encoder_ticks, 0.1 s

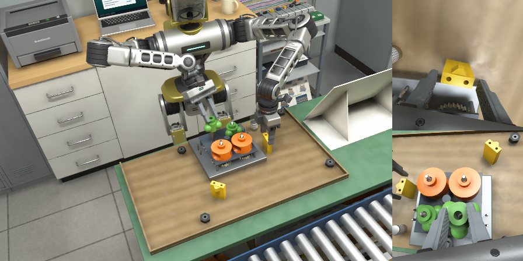R joints 125 30 -112 126 -104 60 80, 423 -39 183, 55 21 -81, 36 -93 0, 27. L joints 113 30 -122 92 -70 70 143, 481 153 81, 0 0 -100, 100 1 0, 59. Torso joints 414. Base. Camera 1457 -288 1065, -74 14 -66, 26 96 -9
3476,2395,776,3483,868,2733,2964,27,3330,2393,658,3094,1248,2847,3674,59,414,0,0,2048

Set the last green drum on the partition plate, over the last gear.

3449,2389,760,3491,821,2727,2991,16,3321,2392,654,3094,1241,2837,3677,59,414,0,0,2048
